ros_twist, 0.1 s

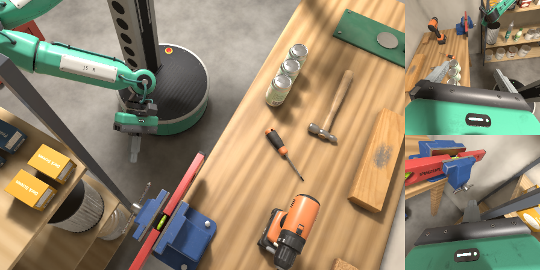R 384 -664 134, 32 -80 -50, -54 -59 60, 0. L 495 9 366, 0 -85 -53, -95 16 -25, 110. Camera 655 -833 937, -16 37 -91, 87 49 5

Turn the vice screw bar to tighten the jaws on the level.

right_twist: {linear: {x: -0.009, y: -0.031, z: -0.110}, angular: {x: -0.71, y: 0.67, z: 0.57}}
right_gripper: {position: 0.000}
left_twist: {linear: {x: 0.000, y: 0.000, z: 0.000}, angular: {x: 0.00, y: 0.00, z: 0.00}}
left_gripper: {position: 0.110}
